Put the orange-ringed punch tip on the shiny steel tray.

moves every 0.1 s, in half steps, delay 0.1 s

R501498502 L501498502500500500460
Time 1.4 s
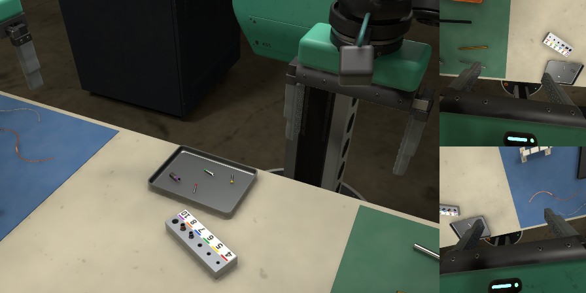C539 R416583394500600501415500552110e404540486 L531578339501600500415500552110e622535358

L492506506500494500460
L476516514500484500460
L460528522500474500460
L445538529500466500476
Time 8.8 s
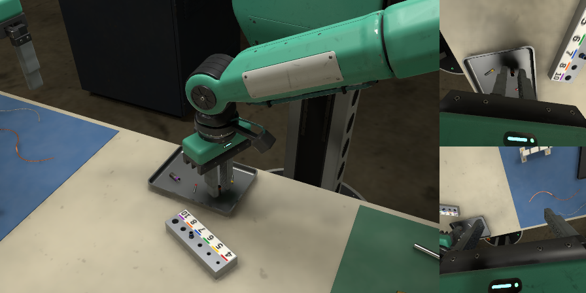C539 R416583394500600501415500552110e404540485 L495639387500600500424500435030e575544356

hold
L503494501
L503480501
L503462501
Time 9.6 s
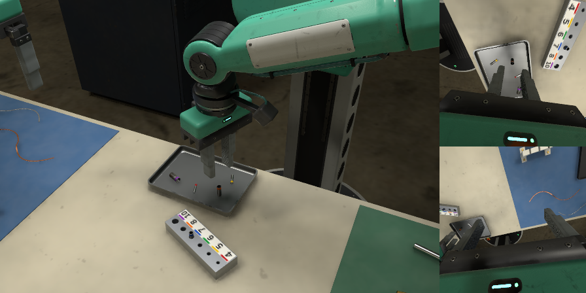C539 R416583394500600501415500552110e404540486 L496621387500600500424500435030e580536358

L503458501
L502486499
hold
hold
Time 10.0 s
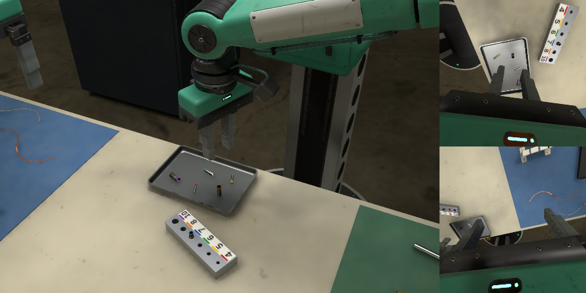C539 R416583394500600501415500552110e404540486 L496616387500600500424500435030e581534358

hold
hold
hold
hold
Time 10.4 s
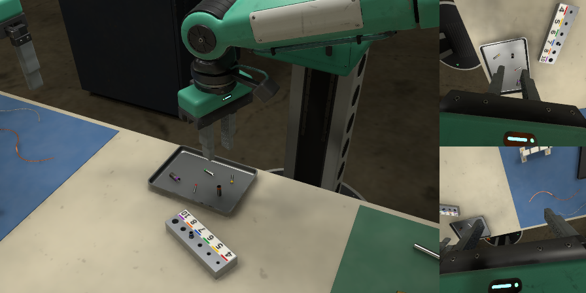C539 R416583394500600501415500552110e404540486 L496616387500600500424500435030e581534358

hold
hold
hold
hold
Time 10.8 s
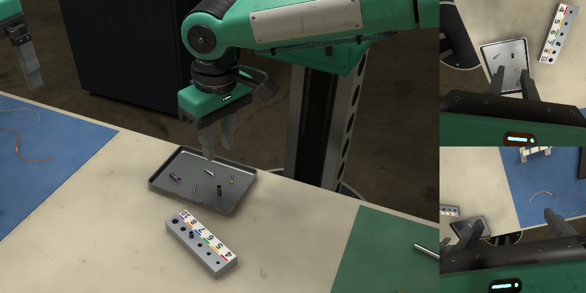C539 R416583394500600501415500552110e404540486 L496616387500600500424500435030e581534358

done
